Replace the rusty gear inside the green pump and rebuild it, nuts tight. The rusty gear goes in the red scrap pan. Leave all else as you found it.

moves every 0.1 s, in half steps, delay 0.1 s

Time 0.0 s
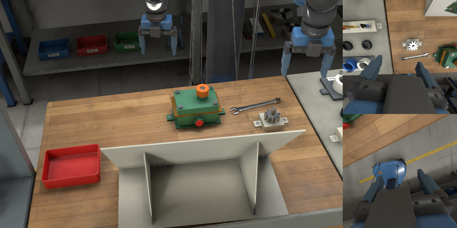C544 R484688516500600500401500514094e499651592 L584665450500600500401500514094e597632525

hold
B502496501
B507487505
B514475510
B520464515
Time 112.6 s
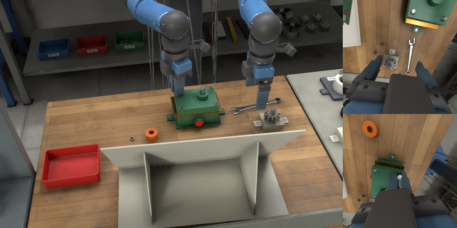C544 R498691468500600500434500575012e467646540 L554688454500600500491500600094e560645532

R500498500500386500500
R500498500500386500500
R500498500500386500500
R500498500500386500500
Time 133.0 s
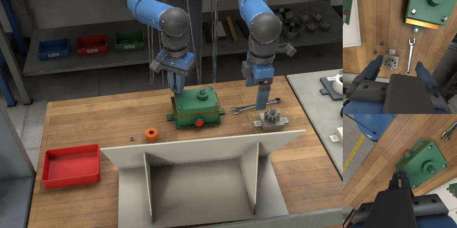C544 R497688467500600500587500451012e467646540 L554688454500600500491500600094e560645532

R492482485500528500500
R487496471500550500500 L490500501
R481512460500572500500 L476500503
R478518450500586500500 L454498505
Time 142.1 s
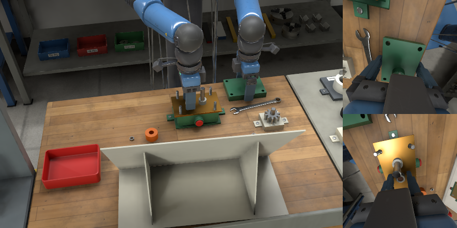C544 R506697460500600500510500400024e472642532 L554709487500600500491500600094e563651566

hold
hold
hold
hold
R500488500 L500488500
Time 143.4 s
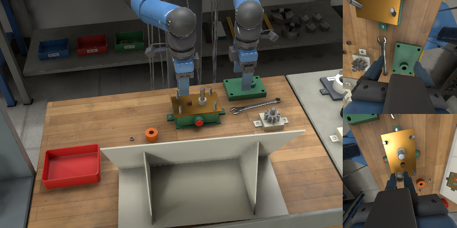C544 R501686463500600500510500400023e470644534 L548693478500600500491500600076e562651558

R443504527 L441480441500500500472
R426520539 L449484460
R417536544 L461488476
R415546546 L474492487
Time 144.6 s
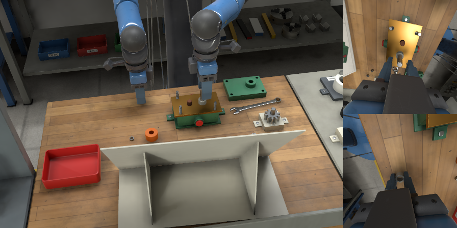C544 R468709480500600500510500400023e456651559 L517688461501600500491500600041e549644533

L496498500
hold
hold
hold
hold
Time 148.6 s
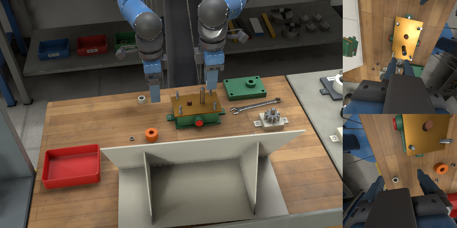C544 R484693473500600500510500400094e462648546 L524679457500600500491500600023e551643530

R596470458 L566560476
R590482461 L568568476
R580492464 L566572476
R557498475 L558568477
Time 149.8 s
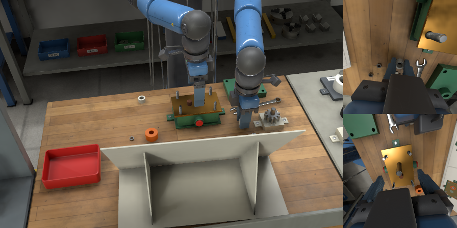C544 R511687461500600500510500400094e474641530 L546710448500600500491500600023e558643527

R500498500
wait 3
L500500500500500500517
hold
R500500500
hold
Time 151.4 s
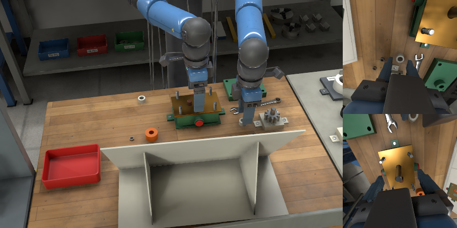C544 R511695460500600500509500400094e474642531 L549700448500600499491501600030e559643528

R500522500 L572460499
R502514500 L577466501
L564474500
R500500500 L542486501
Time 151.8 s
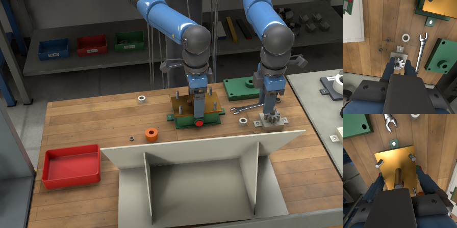C544 R511699460500600500509500400094e474642531 L563693448500600499491501600030e563643528

L522494499
L508498499
hold
hold
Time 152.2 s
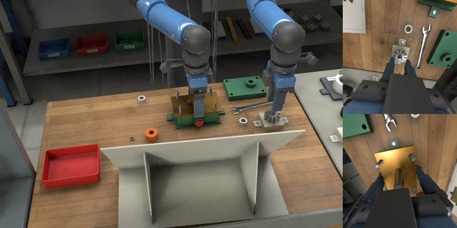C544 R511698460500600500509500400094e474642531 L568692448500600500491500600030e565643528

R500500502500500500460
R500500502500500500460
R500500500500500500460
hold
R500498500500500500460
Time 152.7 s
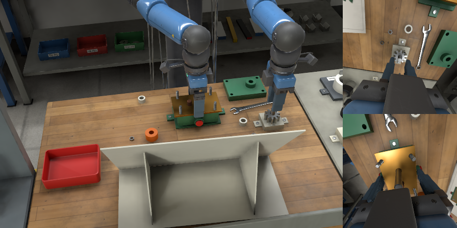C544 R511699460500600500509500400088e474642531 L568692448500600500491500600030e564643528

R500498500500500500490
R500498500500500500490
R500498500500500500490
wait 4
R500488500 L500510502
R500476500 L498520502
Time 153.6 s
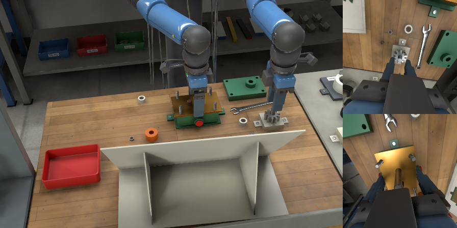C544 R511698460500600500509500400088e474642531 L568693448500600500491500600030e564643528

R500454500 L498530500502498500500
R500432500 L500532502
R502426500 L500522502
R500434502 L500512502
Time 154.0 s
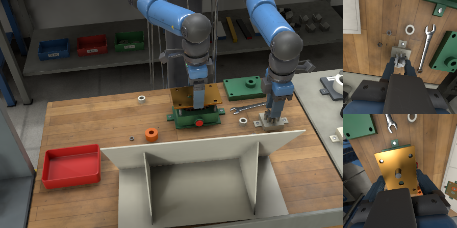C544 R511686460500600500509500400088e475641530 L567699448500600501490499599030e564643528

R488456501
R474478499
R451492498
R429498496 L498500502
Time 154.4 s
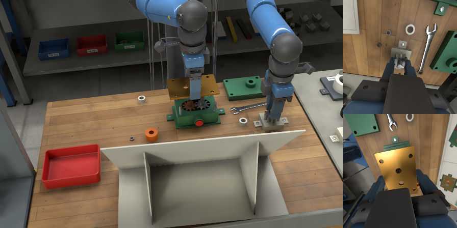C544 R505681460500600500509500400088e472642530 L568700448500600501490499599030e564643528

R413508496
R407518497
R407528497
R411540498
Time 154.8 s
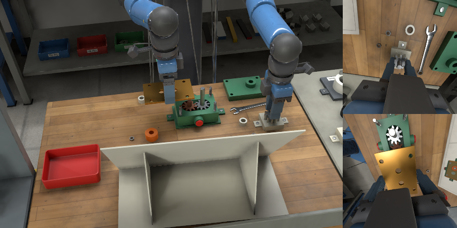C544 R485685459500600500509500400088e464645534 L567700448500600501490500599030e564643528

R421554497
R431564496
R441566499
R454560499
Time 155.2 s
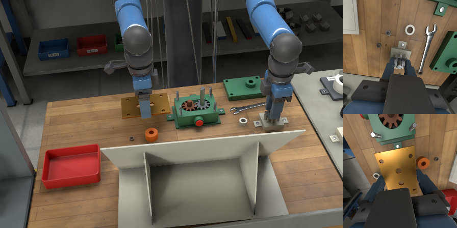C544 R469699459500600500509500400088e459646538 L567700448500600501490499599030e564643528

R470548500
R484536500
R494522501
R500512500 L502498500500500500470
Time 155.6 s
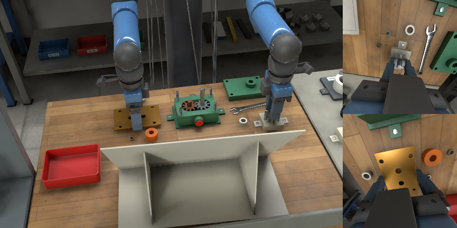C544 R465709458500600500509500400088e458646538 L567700448500600501490499599030e564643528

R502504500
L500500502
R500496502
hold
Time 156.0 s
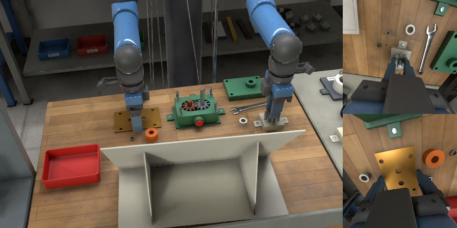C544 R465710458500600500509500400088e458646538 L567700448500600501490499599014e564643528

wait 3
R500500502500500500510
hold
hold
L500498500
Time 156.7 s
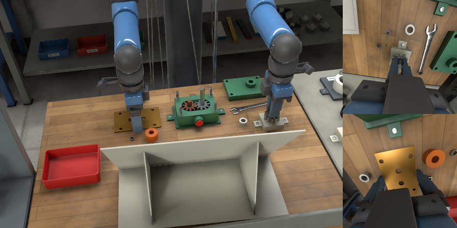C544 R465710458500600500509500400094e458646538 L567700448500600501490499599013e564643528

hold
hold
R500494500 L500494500
R500484500 L500484500
R504470502500500500460 L498470500
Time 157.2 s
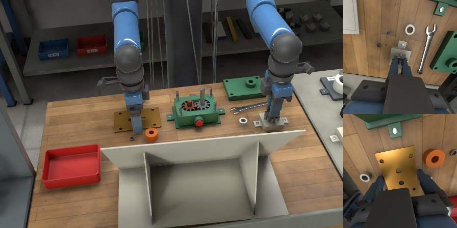C544 R465709458500600500509500400094e458646538 L567699448500600501490499599013e564643528

R512458503500500500460 L496458502498498500500
R532454502500500500460 L485454510500490500500
R557454503500500500460 L468462516500478500500
R573454505500500500460 L456474521500470500500
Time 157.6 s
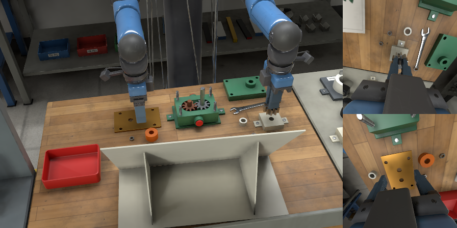C544 R472699459500600499509500400063e460646538 L564690450500600500481500598013e563643529

R583452504500500500467 L452478524500466500500
R589454503 L458482519500472500500
R591462505 L471488513500482502500
R587472504 L487492508500490502500
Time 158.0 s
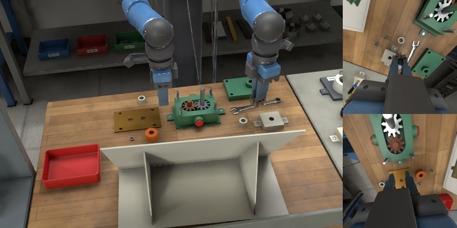C544 R491690459499600499509499400030e466644534 L555687454500600500462500592013e561645532

R579486503
R563496503 L498498500
R541498503
R520498502
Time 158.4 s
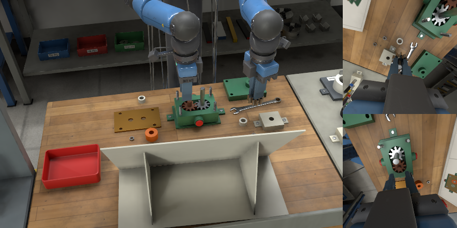C544 R505688460499600500509500400030e472642531 L555686454500600500460500592013e560645532

R506500501
R500500502
hold
hold
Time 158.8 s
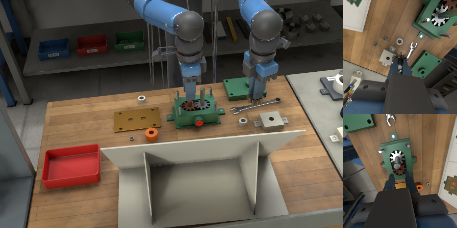C544 R506688460500600500509500400030e472642531 L554686454500600500460500592013e560645532

hold
R498508502
R498516502502498498500
R498528502
R500538500500500500500
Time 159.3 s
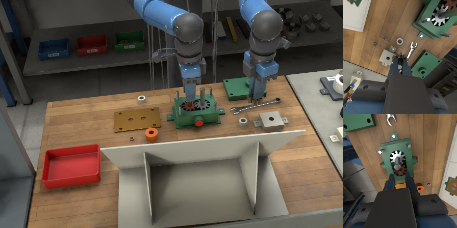C544 R506690460501600500510500400030e472642532 L554686454500600500460500592013e561645532

R500536500
R500526500
R500516500
R500508502
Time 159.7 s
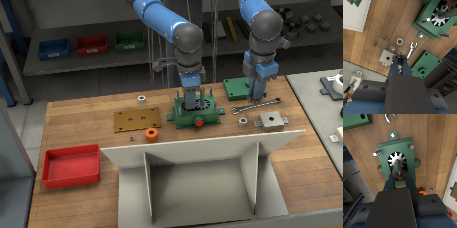C544 R506698460500600500509500400030e472642532 L554686454500600500460500592013e560645532

R500502500
hold
hold
R500500502500500500470
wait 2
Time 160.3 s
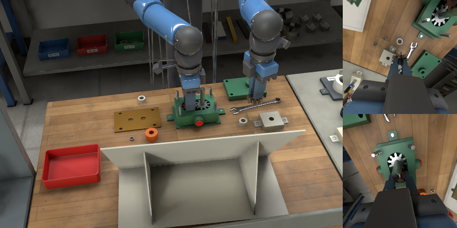C544 R506698460500600500509500400030e472642532 L554686454500600500460500592013e560645532

R500498500
hold
hold
hold
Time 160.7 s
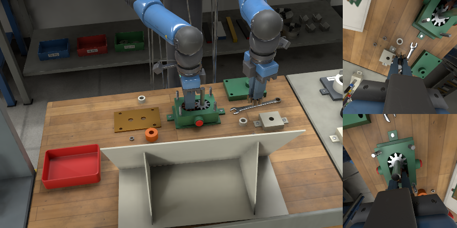C544 R506698460500600500509500400013e472642532 L554686454500600500460500592013e560645532

hold
R498486500
R498472500
R500450502 L493496493500502500500
R500432502 L482492482500506500500
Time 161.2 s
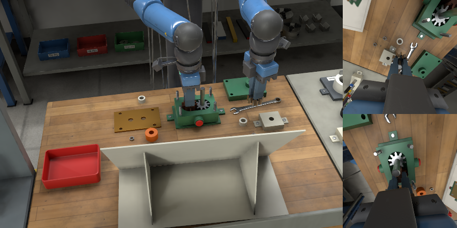C544 R506695460500600500509500400013e472642532 L554686454500600500460500592013e561645532

R496436498500504500500 L464488466500512500500
R489454495500506500500 L450484452500516500500
R487470493500506500500 L437480447500520500500
R485480492500510500500 L434480450500522500500
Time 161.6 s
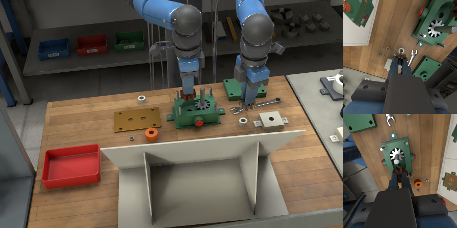C544 R504682459500600500506500400013e472642530 L543683444500600501472499596013e556640521

R470480483498520500500 L445482464498518500500
R451478476498532500500 L462486482498514500500
R428484466498546500500 L473490493498510500500
R410496456498556500500 L477490497500508500500
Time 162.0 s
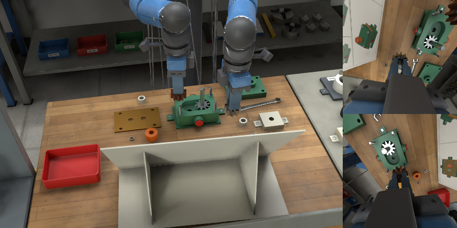C544 R494678454500600499482499402013e469641527 L534681439500600500483500599013e552636516

R404506451496562500500 L462484501500514500500
R402510451496564500500 L442480505500522500500
R401510449496564498500 L428478523500526500500
R402510451496562498500 L426476539500528500500
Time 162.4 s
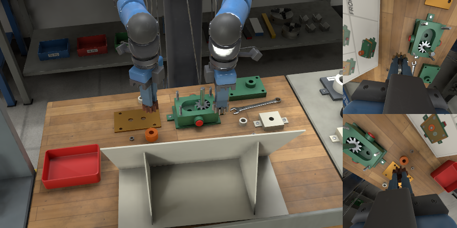C544 R472681443500600497438497422013e461639522 L522677441500600500498500600013e547634515

R402508453496562498500 L443478543500522500500
R404506451496562498500 L464484538500516502500
R406508451496562498500 L481492526500510502500
R406510451496564498500 L488498518500506500500
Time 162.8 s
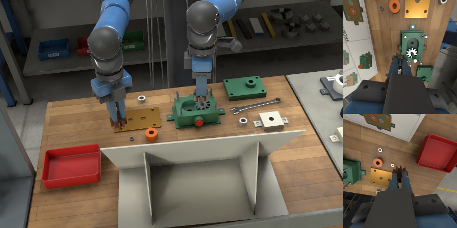C544 R450683432499600495409497460013e453635515 L513674449500600500512500599013e544636520

R403510449496564498500 L483506526502508500500
R403508449496560498500 L474516537502510500500
R414506456496554497500 L473536542500510500500
R429504466496546497500 L478552539500508500500
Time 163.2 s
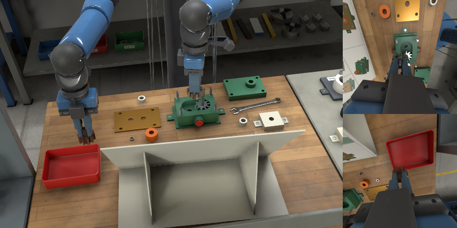C544 R431686423498600493400498500013e446628507 L509677454500600500517500598013e543638523

R451502478496532498500 L487546530500506500500
R472498485498520500500 L494528517
R491498493 L499512508
hold
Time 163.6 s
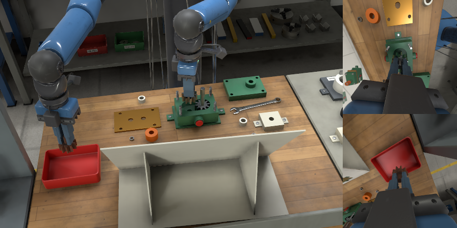C544 R421687418498600492402500522013e440621501 L506686460500600500521499598013e543641529

R500498500498500500500
R500496500
hold
hold
